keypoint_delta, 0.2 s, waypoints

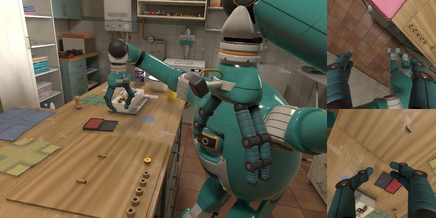R -166 324 835, 0 100 1, -85 1 -52, 37, tips 0 -28 146, 12 26 146, -12 27 146. L 113 193 322, 0 100 0, -46 0 89, 126, tips 0 75 145, 12 -74 147, -12 -74 147. Base. Camera 485, 2 36 93, 100 -5 0

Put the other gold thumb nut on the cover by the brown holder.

R516500462492500515510500481t500500500i500501500m500499500 L500500500500499500500500500 B500500500
